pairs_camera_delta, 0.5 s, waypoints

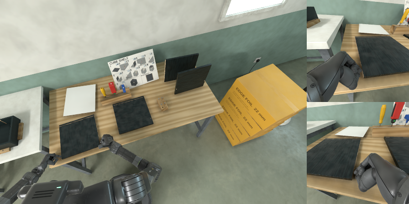R -413 322 1282, -62 48 62, -19 -86 47, 0, tips 21 44 81, 18 48 125, 6 44 74, -10 41 66, -22 39 60. L -716 420 1228, 56 10 82, 49 76 -43, 0, tips 21 -44 80, 17 -48 125, 6 -44 75, -10 -40 66, -22 -38 60. Base. Camera 2033, -2 -51 -86

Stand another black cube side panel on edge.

R: position x=-6 y=+4 z=+1 rotation rx=+0.1 ry=+0.0 rz=+0.0 thumb thumb_x=+0 thumb_y=+0 thumb_z=+0 index index_x=+0 index_y=+0 index_z=+0 middle middle_x=+0 middle_y=+0 middle_z=+0 ring ring_x=+0 ring_y=+0 ring_z=+0 little little_x=+0 little_y=+0 little_z=+0 | L: position x=+7 y=+1 z=+4 rotation rx=+0.3 ry=+0.0 rz=-0.2 thumb thumb_x=+0 thumb_y=+0 thumb_z=+0 index index_x=+0 index_y=+0 index_z=+0 middle middle_x=+0 middle_y=+1 middle_z=+0 ring ring_x=+0 ring_y=+0 ring_z=+0 little little_x=+0 little_y=+0 little_z=+0 | base forward=+0 left=+0 turn_left=+0.0
